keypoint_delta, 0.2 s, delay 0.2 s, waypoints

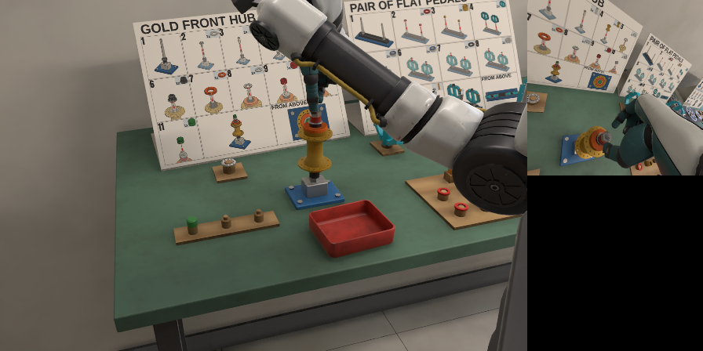R 75 281 732, 0 100 0, 30 0 95, 15, tips 15 26 124, 15 68 125, 6 43 74, -10 40 66, -22 40 59. Base. Camera 458, -2 50 87, 100 4 0

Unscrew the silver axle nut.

R498516500502499504500499495t500500500i500499500m500500500r500500500l501500498 B500500500
